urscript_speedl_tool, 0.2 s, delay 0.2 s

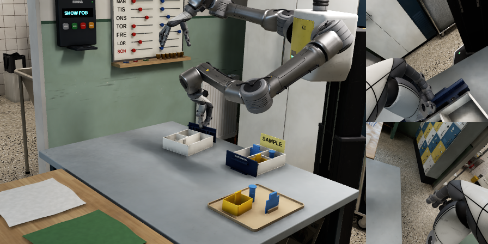R -24 268 2069, 0 100 0, -99 0 -15, 104, tips 9 -10 133, 25 112 135, 7 113 135, -11 113 131. L 103 598 1901, -10 99 -7, -65 -12 -75, 0, tips 17 -43 134, 25 -59 132, 10 -59 131, -11 -43 71. Base. Camera 676, 1 29 96, 100 -3 0

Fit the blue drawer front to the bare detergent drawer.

speedl(in_tool([0.000, 0.000, 0.000, 0.00, 0.00, 0.00]), a=5) # right
rq_move(0) # right
set_thumb([0.000, 0.000, 0.000]) # right
set_index([0.000, 0.000, 0.000]) # right
set_middle([0.000, 0.000, 0.000]) # right
set_ring([0.000, 0.000, 0.000]) # right
speedl(in_tool([-0.001, -0.003, 0.024, 0.00, 0.00, 0.00]), a=5) # left
rq_move(255) # left
set_thumb([0.000, 0.000, 0.000]) # left
set_index([0.000, 0.000, 0.000]) # left
set_middle([0.000, 0.000, 0.000]) # left
set_ring([0.000, 0.000, 0.000]) # left
set_base([0.000, 0.000, 0.00])
